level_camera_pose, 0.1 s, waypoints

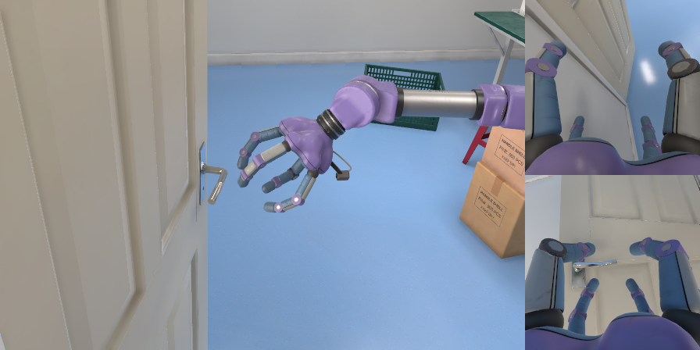R 25 616 921, -71 69 -11, -46 -58 -68, 89, tips 0 -55 179, 54 0 179, 0 54 179, -54 0 179. L -42 924 105, -28 47 84, 85 -29 44, 195, tips 0 110 179, 110 0 179, 0 -110 179, -110 0 179. Camera 1670, 3 54 84, 100 -6 0
R506654480429569489454442432089t500500500i500500500m500500500r500500500 L490731276472547584585471544195t500500500i500500500m500500500r500500500

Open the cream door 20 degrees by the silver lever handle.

done
